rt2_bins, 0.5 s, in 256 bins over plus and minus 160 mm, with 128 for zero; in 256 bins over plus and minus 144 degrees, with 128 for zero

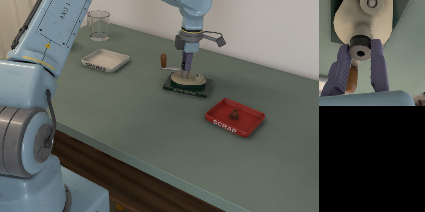R 651 -51 81, 0 0 -100, -74 -67 0, 27. Base. Camera -187 -410 527, 73 39 -55, 50 -86 6

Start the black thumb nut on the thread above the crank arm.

0 126 131 129 128 128 113 255 128 128 128
